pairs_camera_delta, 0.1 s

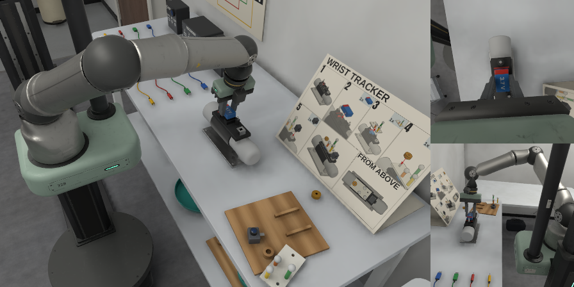R 37 -102 1064, -13 56 82, 88 -32 35, 29. Base. Camera 776, 0 -74 -68

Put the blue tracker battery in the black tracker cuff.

position x=+0 y=+1 z=+1 rotation rx=+0.0 ry=+0.0 rz=+0.0 grip=-10
